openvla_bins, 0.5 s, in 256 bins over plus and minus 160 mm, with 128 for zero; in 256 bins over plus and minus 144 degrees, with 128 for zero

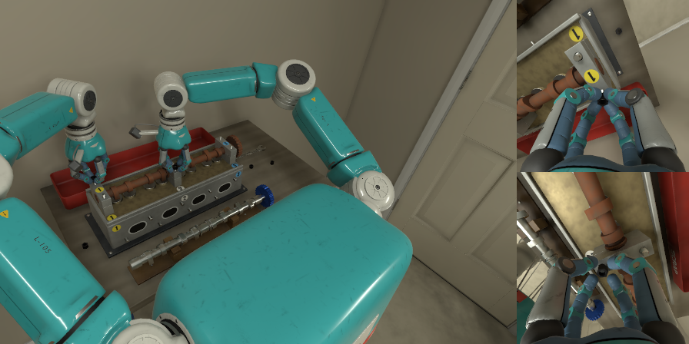R -222 -19 863, -12 76 64, 50 -51 70, 21, tips 0 -18 124, 17 0 123, 0 17 124, -18 0 124. L -399 12 786, -13 76 64, -55 48 -68, 9, tips 0 11 123, 11 0 122, 0 -11 123, -11 0 123. Base. Camera 732, 12 -76 -64

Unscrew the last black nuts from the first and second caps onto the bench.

128 128 128 128 129 129 30 128 133 128 124 128 128 128 124 128 133 128 128 129 126 127 128 128 128 0 128 128 128 128 128 128 128 128 128 128 128 128 128 128 128
